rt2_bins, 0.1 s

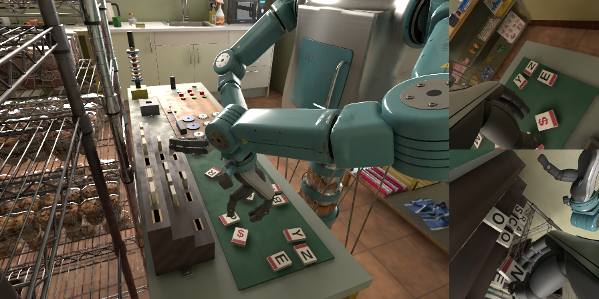R 517 -17 157, 96 -27 6, 25 92 30, 28, tips 15 23 125, 21 66 125, 5 67 125. L 410 194 72, 29 -13 -95, 93 -19 31, 38, tips 15 -20 125, 21 -73 126, 4 -73 126. Base. Camera 597 563 501, -30 -79 -53, -94 33 3

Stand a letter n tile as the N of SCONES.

0 129 130 127 120 126 136 219 128 128 128 128 128 128 128 128 128 129 129 125 135 136 118 155 128 128 128 128 128 128 128 128 128 128 128 128
